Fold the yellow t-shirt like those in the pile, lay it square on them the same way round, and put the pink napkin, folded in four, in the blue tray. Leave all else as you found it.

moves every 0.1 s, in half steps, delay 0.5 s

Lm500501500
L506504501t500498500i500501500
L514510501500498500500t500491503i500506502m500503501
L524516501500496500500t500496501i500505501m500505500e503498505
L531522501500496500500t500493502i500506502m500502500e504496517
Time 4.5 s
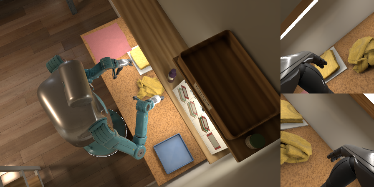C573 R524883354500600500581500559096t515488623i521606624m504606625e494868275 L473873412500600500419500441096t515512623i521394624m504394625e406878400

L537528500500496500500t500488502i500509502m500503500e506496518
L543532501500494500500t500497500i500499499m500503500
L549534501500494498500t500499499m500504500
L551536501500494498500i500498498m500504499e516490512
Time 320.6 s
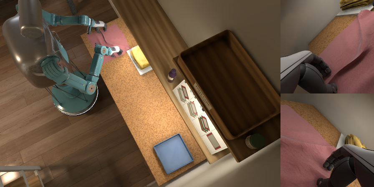C573 R452920464501600501588499547029t515525623i521566624m504570624e409885383 L422920518501600500410501456026t516470623i521430625m504429624e329888522

Rt499494502i500502502 Lt499505502
Lt500503501i500499501m500501501
Rm500498500
Rm500498500 Lt500503501i500499501
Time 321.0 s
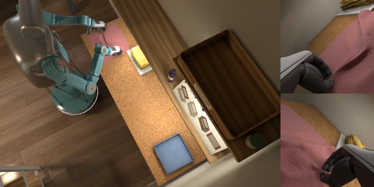C573 R453921464501600501588499547010t516538621i521560623m504566624e409885383 L422921518501600500410501456013t516462621i521436624m504433624e329888522

Rt500497501i500502500m500499500 Lt500503500i500498500
Rt500495501i500504500m500501500 Lt500505501i500497500m499500500
Rt500494501i500506500m500502500 Lt500506501m499500500
Rt500493502 L496506499t500506501i500497501m500499500
Rt500492502i501504501m500502501 Lt500507501
Rt500495502i500499501m500499501 Lt500503501i500501501m500502501
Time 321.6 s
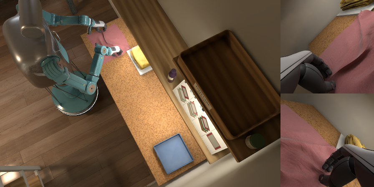C573 R453920464501600501588498547016t515533623i521561625m504565625e409885383 L422920518501600500410501456018t515467623i521436625m504433625e329888522

Rt499500500i500499500m500499500 Lt500499500i500501500m500501500
Rt500505499i500495499m500498499 Lt500494499i500503499m500502499
Rt500508498i500494498m500497499 L496508499t501489497i500506498m500504498
R498506500m500497499 Lm500503499
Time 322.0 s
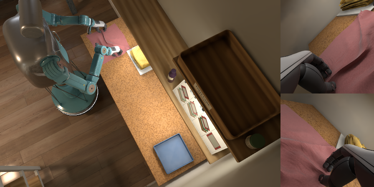C573 R453920464501600501588499547019t516532623i521567625m504566625e409885383 L422920518501600500410501456022t515470624i521434625m504432625e329888522

Rt501507498i500496499 Lt501491498
Rm500498500
hold
Rm500498500 Lt500499500m500501500
R498504498t500501500i500499500 Lt500498500i500502500
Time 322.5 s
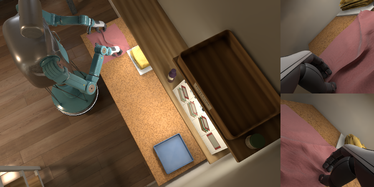C573 R452920464501600501588499547016t515534623i521563625m504565625e409885383 L421920518501600500410501456019t515470624i521436625m504434624e329888522

Rt500501500 L496506499
Rm500498500 Li500503500
Rt500501500i500499500 Lt500498499m500501500
Rt500501500 Lm500502500
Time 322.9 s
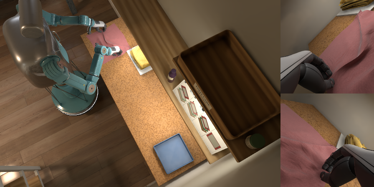C573 R453921464501600501588499547006t516540621i521560624m504563624e409885383 L422921518501600500410501456008t516461622i521439624m504437624e329888522

R496506499m500497500 Li500504499
Rt500501500i500499500
Lt500499500
Rt500502500
Ri500499500
hold
R498506498t500503499i500497499m500495499 Lt500497500i499505499m500501500
Rt500504499i500496499 Lt500496499
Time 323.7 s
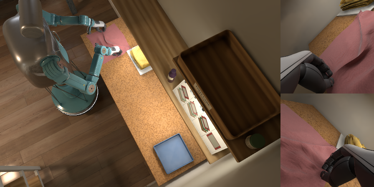C573 R453920464502600501588498547004t516542622i521558624m504563625e409885383 L422920518501600500410501456005t516459621i521439624m504439624e329888522

R498504498t500505498 L496504499i499506498m500502500
R498502500 L496504499t500495499i500507498
Ri499496499m500498500 Lt500496499
Rt500504499
Lt500496499m500503500
Rt501505499i500495499
R500502498m500498499 Lt500496498i499506498
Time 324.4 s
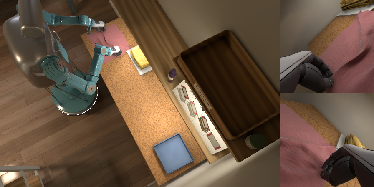C573 R452921464501600501588498547000t516543622i521558624m504559624e409885383 L421920518501600500410501456003t516458622i521440624m504439624e329888522

Ri500495498 Lt500495498m500503499
Rt500506498i500494498m500497499
R500502500
hold
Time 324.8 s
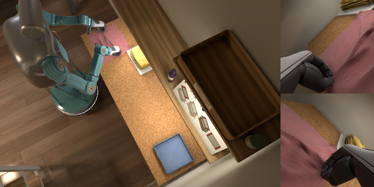C573 R452921464501600501588499547000t516543622i521557624m504558624e408885383 L421920518501600500410501456001t516457622i521442624m504440624e329888522

hold
hold
R500498500 L498498500
R500494500 L498494500
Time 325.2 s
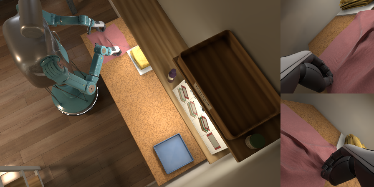C573 R452920464501600501588499547000t516544622i521557625m504557624e408885383 L421921518501600500410501456000t516455621i520444623m504442624e329888522

R500488500 L500488500e504496509
R502484500 L502484500
R502482500 L502482500
R500482500 L500480500
R500482500 L500480500t499505503i501499502m500502502
R500482500 L500484500
R500486500 L502486500t500503503i501500502m500503502
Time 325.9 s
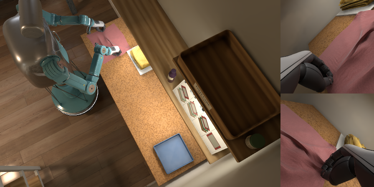C573 R452919464501600501588499547000t516544622i521557624m504556624e409885383 L421919518500600500410500456000t516455621i520445623m504444624e329887523

R500490500 L500490500t500499501i500504500m500505500
Li500505500
Lt500499500i500504500m500502499
L500500500t501494498i500504499m500502499
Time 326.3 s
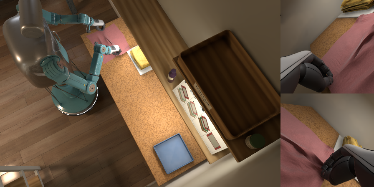C573 R452916464501600501588499547000t516544622i521557624m504556624e410884384 L421915518500600500410500456000t515456622i520444624m504444624e330887524

Lt501488496i499506497m500504498
R500500500 Lt501487495i499507496
L500502500t501493497i499504498m500501499
Lt501501500i500500499m500497500
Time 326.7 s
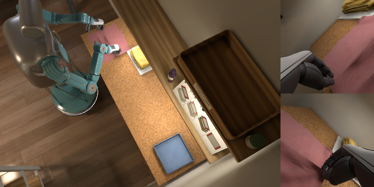C573 R452913464501600501588499547000t516544622i521557624m504555623e410884384 L421913518500600500410500456000t515458624i521446625m504448626e331887524

L500504500t500511501i500493501m500492501
L500504498t500507501i500497501m500495501
L500506498t500510501i500492501m500491501
L500506498t500503500i500498500m501497500
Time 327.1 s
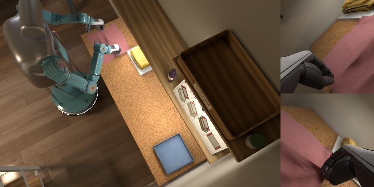C573 R452913464501600501588499547000t516544622i521557624m504555623e410884384 L421913518500600500410500456000t515456624i521447625m504450625e331887524

L498506500t501507500i500494500m501492500
L498506498t501501500i500499500m500499500
L500506498500498500500t500506500i500494500m500494500
L500508498t500502500i500498500m500498500
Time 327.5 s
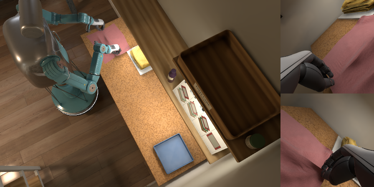C573 R452913464501600501588499547000t516544622i521557624m504555623e410884384 L421914518500600500410500456004t515462624i521443626m504444625e331887524

L500508500t500507500i500493500m500493500
L500506500t500502500i500499500m500499500
L500506500t500507500i500494500m500494500
L500508498t500502500i500499500m500499500
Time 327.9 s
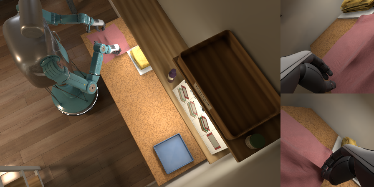C573 R452913464501600501588499547000t516544622i521557624m504555623e410884384 L421915517500600500410500456015t515468624i521438626m504438625e330887524

L500508498t500507500i500493500m500493500
L500506500t500507500i500493500m500493500
L500508500
L500508500
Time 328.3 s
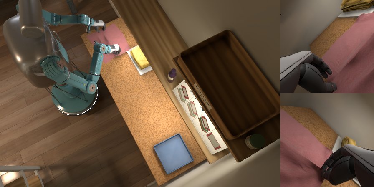C573 R452913464501600501588499547000t516544622i521557624m504555623e410884384 L421917517500600500411500455025t515473624i521433626m504433626e330887523

L500508500
L500508500
L500510500
Lt500502500i500498500m500498500
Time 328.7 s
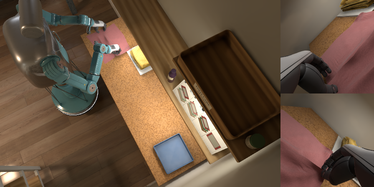C573 R452913464501600501588499547000t516544622i521557624m504555623e410884384 L421918517500600500411500455036t515479624i521427626m504427626e330887523

Lt500503500i500497500m500497500
Li500496500m500496500
L500504500t501503500
Li500496500m500497500
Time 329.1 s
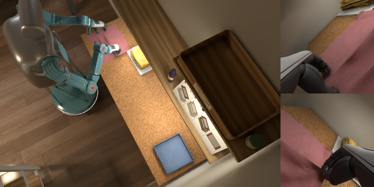C573 R452913464501600501588499547000t516544622i521557624m504555623e410884384 L421920517500600500411500455043t515482624i521424626m504424626e329888522

Lt501503500
Lt501505500i500494499m500496500
Lt501506500i500494499m500495500
Lt501506500i500494499
Li500499500
Lt500508500i500500501m500495501
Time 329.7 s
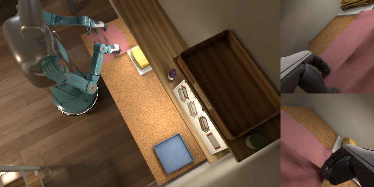C573 R452913464501600501588499547000t516544622i521557624m504555623e410884384 L421920517501600500411501455047t515484624i521422625m504421625e329888522

L498504500
Lt500508500i500499501m500493501
Lt500507500i500498500m500492501
Lt500506500i500496500m500491500
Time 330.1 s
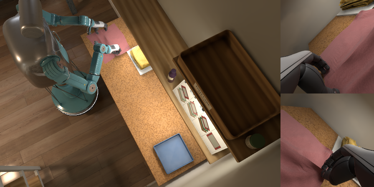C573 R452913464501600501588499547000t516544622i521557624m504555623e410884384 L421920517500600500411501455055t515487624i521416624m504418625e329888522

Lt500501500i500495500m500490500
Li500493500m500489500
Lt500499500i500493499m500490500
Lt500502500i500492499m500490500
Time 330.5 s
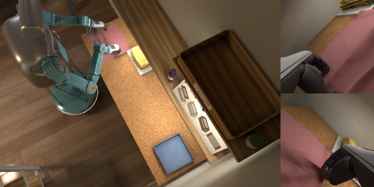C573 R452913464501600501588499547000t516544622i521557624m504555623e410884384 L421920517501600500411501455063t515494624i521416626m504416625e329888522

Lt500503500i500496500
Lt500503500i500500501
Lt500503500
Lt500506500i500499500m500495500
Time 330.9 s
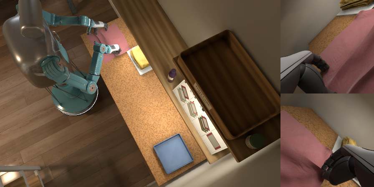C573 R452913464501600501588499547000t516544622i521557624m504555623e410884384 L421920517501600500411501455072t515497624i521411626m504408625e329888522

Li500499500
Lt500508499i500496499m500494500
Lt500508499i500497500
Lt500510499i500495500m499493500
Lt500511498i500495500
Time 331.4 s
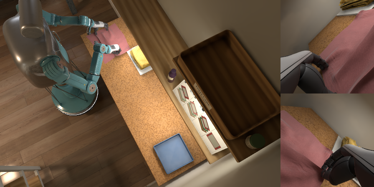C573 R452913464501600501588499547000t516544622i521557624m504555623e410884384 L421920517501600500411501455079t515499624i521406626m504402625e329888522

hold
Lt500512497i500499500m500492500
Lt500512497
Lt500512497
Lt500512497i500501500m500491499
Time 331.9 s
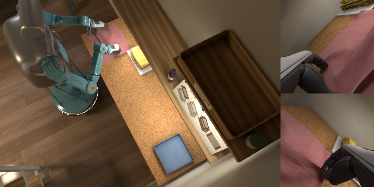C573 R452913464501600501588499547000t516544622i521557624m504555623e410884384 L421920517501600500411501455086t515502625i521401626m504401625e329888522

hold
Lt500512496
Lt500505498m500496499
Lt500497501i500504501m500500499
Lt501495502i500505501m500502500
Lt501495501
Lm500501500
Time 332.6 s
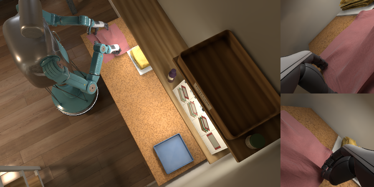C573 R452913464501600501588499547000t516544622i521557624m504555623e410884384 L421920517501600500411501455090t515506625i521400626m504402626e329888522

hold
hold
Lt500500499i500499500
hold
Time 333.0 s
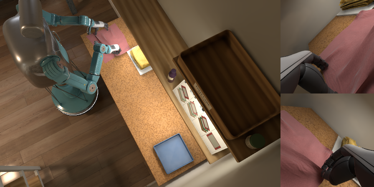C573 R452913464501600501588499547000t516544622i521557624m504555623e410884384 L421920517500600500411500455085t515504625i521404626m504403625e329888522

Lt500501500i500499499
Lt500498500i500501499m500501500
Lt500499500
Lt500493501i500504501m500503501
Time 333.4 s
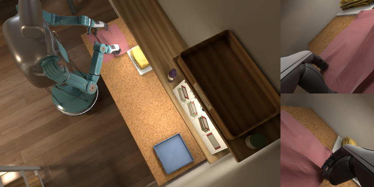C573 R452913464501600501588499547000t516544622i521557624m504555623e410884384 L421920517500600500411501455082t515502625i521405626m504404625e329888522

Lt500486501i500508501m500506500
Lt501482501i500511501m500508500
hold
Lt501485500i500507500m500506500
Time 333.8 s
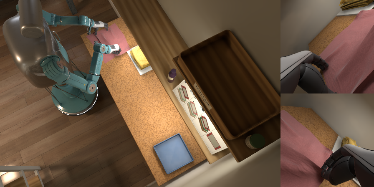C573 R452913464501600501588499547000t516544622i521557624m504555623e410884384 L421920517501600500411501455083t515502625i521405626m504404625e329888522

Lt501490499
Li500504499m500503500
Li500504499m500503500
Li500504499m500505500
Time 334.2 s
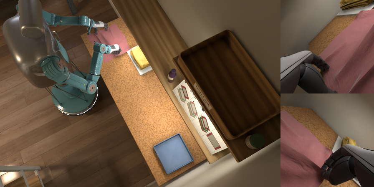C573 R452913464501600501588499547000t516544622i521557624m504555623e410884384 L421920517500600500411500455068t515494626i521412627m504409625e329888522

Lt500497500i500502500m500503500
Lt500502500i500497500m500501500
Lt500506499i500493500m500497500
Lt500507499i500493500m500496500
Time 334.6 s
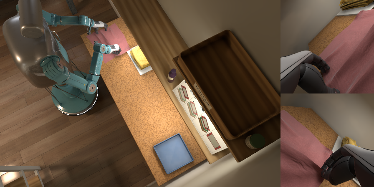C573 R452913464501600501588499547000t516544622i521557624m504555623e410884384 L421920517500600500411500455056t515487625i521418626m504414625e329888522

Lt500508499m500495500
Lt500507500i500497500
L500504500t500503500i500497499m500495500
Lt500498500i500498499m500498500
Lt500495500i500501500m500501500
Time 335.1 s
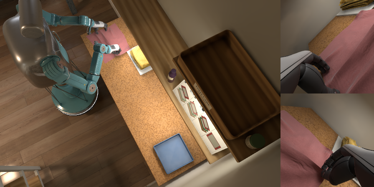C573 R452913464501600501588499547000t516544622i521557624m504555623e410884384 L421920517500600500411500455058t515489625i521415626m504415625e329888522

Lt501490500i500505500m500503500
Lt501486500i500508500m500505500
Lt501488500
Lt501485499i500508500m500507500
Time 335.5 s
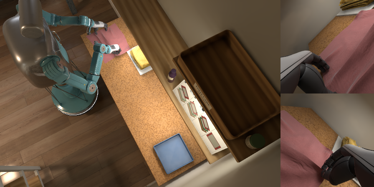C573 R452913464501600501588499547000t516544622i521557624m504555623e410884384 L421920517501600500411501455068t515496624i521413625m504412625e329888522

L502504500t500490499i500505500
Lm500505500
Lt500497500i500503500m500504500
Lt500500501m500504500
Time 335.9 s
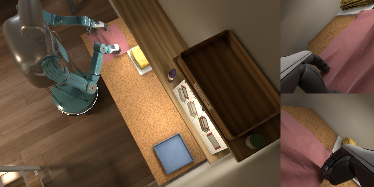C573 R452913464501600501588499547000t516544622i521557624m504555623e410884384 L421920517500600500411500455058t515490624i521418625m504415625e329888522

Li500501500
Lt500503500i500499500m500500501
Lt500506500i500497500m500498500
Lt500507500m500498500
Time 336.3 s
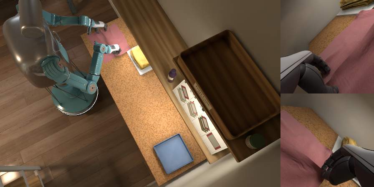C573 R452913464501600501588499547000t516544622i521557624m504555623e410884384 L421920517501600500411501455043t515479624i521423625m504420625e329888522

Lt500507500i500497500m500497500
Lt500504501i500500501m500500501
hold
Lt500500501m500499500
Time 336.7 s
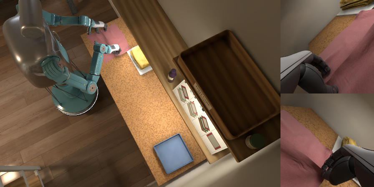C573 R452913464501600501588499547000t516544622i521557624m504555623e410884384 L421920517500600500411500455041t515479624i521424625m504423625e329888522

Lt500494499i500503499m500501499
Lt501493499i500504499m500502500
Lt501488498i500507499m500504500
L500504498t501483497i500509498m500505499
Lt501483497i500510498m500507499
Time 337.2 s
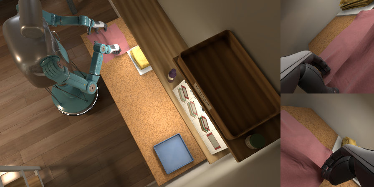C573 R452913464501600501588499547000t516544622i521557624m504555623e410884384 L421920517501600500411501455046t515484625i521423626m504422625e329888522

Lt501487497i500509498m500507499
Lt500495499i500504500m500506500
Lt500497500i500503500m500505500
Lt499502501i500500501
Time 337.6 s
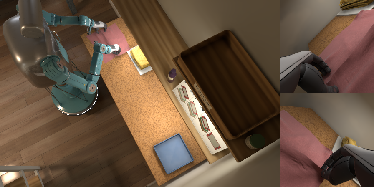C573 R452913464501600501588499547000t516544622i521557624m504555623e410884384 L421920517501600500411501455036t516476624i521428625m504424625e329888522

Lt500499500i500502500m500505500
L498502500500500498500t500500501
Lt500495499i500505499m500505499
L498502500501500496500t500495499m500505499
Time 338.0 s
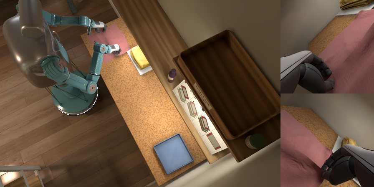C573 R452913464501600501588499547000t516544622i521557624m504555623e410884384 L421920517501600500411501455013t516462621i521438623m504431624e329888522

L500502500503500497500t500492498i500506499m500505499
L500502500503500497500m500505499
L500502498501500496500t501494498i500505499
L500500500501500496500t501494498m500503500
L500500500503500497500t501493498i500506498m500503500
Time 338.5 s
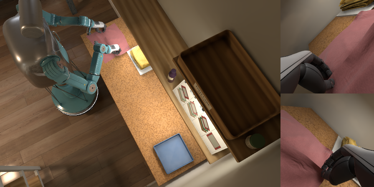C573 R452913464501600501588499547000t516544622i521557624m504555623e410884384 L421921517502600501411502455008t516461621i521440623m504434624e329888522

L500502500503500497500
L500502500501500496500t501493498i499507498m500502500
L500502500501500496500t501492497m500502500
L500502500503500497500
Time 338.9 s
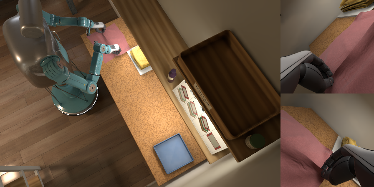C573 R452913464501600501588499547000t516544622i521557624m504555623e410884384 L421921516505600502411505455001t516458621i521442623m504440623e327888522

L500502500503500497500i500508498
Lt501492497m500501500
Li500509497m500501500
Lt501491497
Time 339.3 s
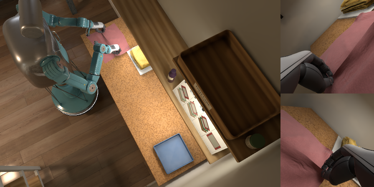C573 R452913464501600501588499547000t516544622i521557624m504555623e410884384 L421921516507600503411508455000t516457621i521442624m504442623e326888521

Lm500501500
Lm500502500
Li499509497
L502504502
L502502502
L500498502t502490496i500510496
L500492502
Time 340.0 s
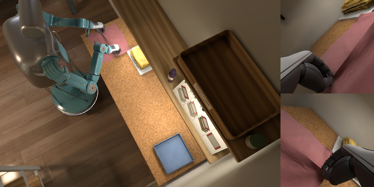C573 R452913464501600501588499547000t516544622i521557624m504555623e410884384 L421920516509599505411510455000t515456621i521443624m504444624e325889521

L500486502
L502482500m500501499
L502480500
L500480500
L500482500
L500484500
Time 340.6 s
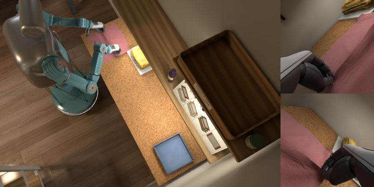C573 R452913464501600501588499547000t516544622i521557624m504555623e410884384 L421919516509599505411510455000t516455621i521443625m504446623e325889521

L500488500
L500494500
hold
hold
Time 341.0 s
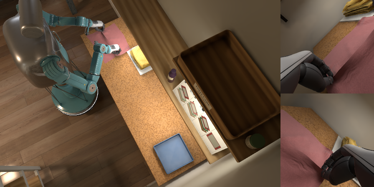C573 R452913464501600501588499547000t516544622i521557624m504555623e410884384 L421915517509599505411510455000t516455621i522443625m504446623e326888522

R500494500 L500494500
R500488500 L500488500
R500482500500500498500 L502482500500498498500
R500478500t501506498 L502478500
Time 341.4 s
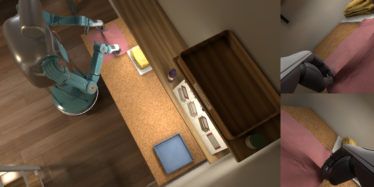C573 R452913464501600501588499547000t516544622i521557624m504555623e410884384 L421913517509599505411510455000t516455621i522443625m504446623e327888522

R500474500500500498500 L502474500
R500472500503500497500 L502470502
R498468500i499494498 L502468502
R498466498501500496500 L502466502
R500464500m500499500 L502464502500500498500e516492510
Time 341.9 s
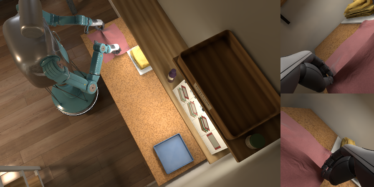C573 R452911464501600501588498547000t516544622i521557624m504555623e411884384 L421911517509599505411511455000t516455621i522443625m504446623e328888522

R500464500501500496500 L502462502e518492512
R500462500 L502462500
R500460500503500497500 L502460500
R500460500 L502460502
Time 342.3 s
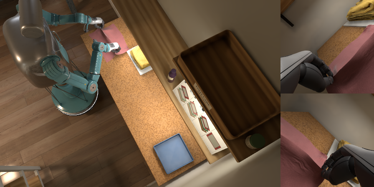C573 R452905464503600502588496547000t516544622i521557625m504555623e412883385 L422905517510599505412511455000t516455621i522443625m504446623e330887523

R498458500503500497500 L502458502502498498500
R500460500501500496500 L502460502
R500462500501500496500 L502462502
R500464500 L503464503
